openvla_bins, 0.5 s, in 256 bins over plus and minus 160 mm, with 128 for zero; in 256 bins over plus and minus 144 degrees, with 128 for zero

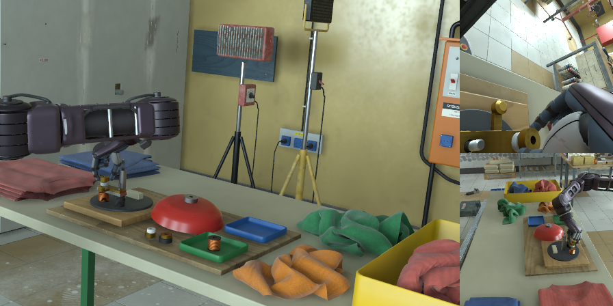R -322 61 1580, -14 89 44, -97 -2 -26, 10, tips 13 24 104, 13 55 106, 6 38 52, -9 36 47, -18 35 43. Base. Camera 505, 7 -98 -20

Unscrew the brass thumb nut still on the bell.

128 128 129 125 164 135 60 128 115 130 127 144 131 128 128 128 128 128 128 128 128 128 128 128 128
